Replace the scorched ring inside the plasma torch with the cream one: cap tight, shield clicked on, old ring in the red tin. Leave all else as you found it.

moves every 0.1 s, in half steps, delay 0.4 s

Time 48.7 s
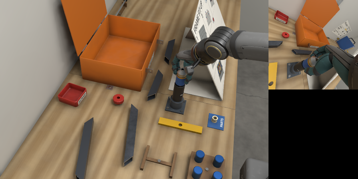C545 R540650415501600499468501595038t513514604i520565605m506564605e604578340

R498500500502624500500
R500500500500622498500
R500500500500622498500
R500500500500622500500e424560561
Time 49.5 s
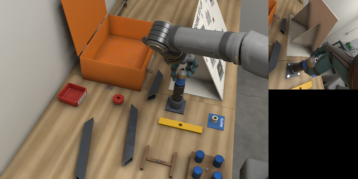C545 R540649416500600500593500536038t513514604i520564605m506564605e576590355

R500500500498508500500t499504500i500496500m500495500
R500500500498496500500t500504500i500501500m500499500
R498500500500484500500t500504499i500499500m500497499
R498500500500468500500t501511497i499495499m499494498
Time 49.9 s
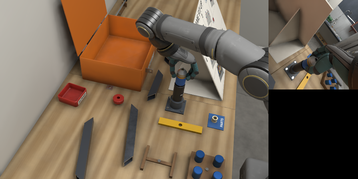C545 R540650416500600500599500489028t513519605i520560605m506560606e570598362

R500500500500442500500t501514496i499492498m499491497
R502498500500414500500t500511497i499494498m500493497
R502498500500392500500i499493499m500493498
R500498502500382500500t500511497
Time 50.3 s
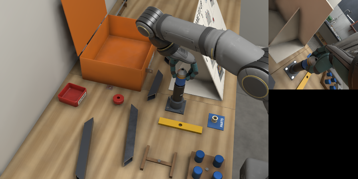C545 R540650416500600500600500498026t513521604i520560605m506559606e571597361

R500498502500380500500
R500498502500380500500
R500498500500380500500t500513497
R498500500500380500500t500515496m500493497
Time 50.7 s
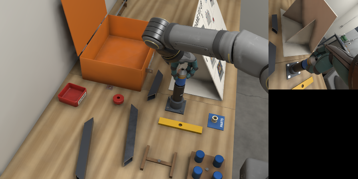C545 R540650416500600499583500556025t513520604i520558605m505557605e580587352

R498500502500382502500t500517496i500493498m500492497
R498500500500388502500t500518495i499492498
R498500500500394502500
R498500502500404500500t500517495
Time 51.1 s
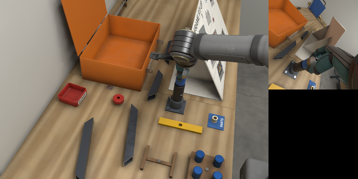C545 R540650416501600500520500598024t513520604i520558605m505557605e596580344

R498500502500412500500
R500500502502414500500
R498500502500412500500
R498498502500408500500
